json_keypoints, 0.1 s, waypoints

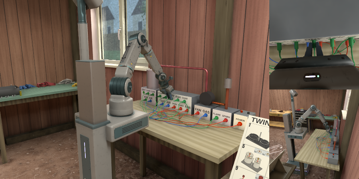R 654 46 113, 50 -6 -86, -12 -99 0, 12. Base. Camera -765 -891 522, 71 67 -19, 68 -73 -2
{"arm": {"points": [594.1, 53.9, 216.8, 655.9, 62.2, 113.1, 652.2, 30.4, 113.2]}, "base": [0.0, 0.0, 0.000]}

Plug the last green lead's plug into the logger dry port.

{"arm": {"points": [591.4, 53.8, 217.2, 654.5, 67.0, 113.9, 649.6, 25.3, 114.1]}, "base": [0.3, 0.0, 0.000]}
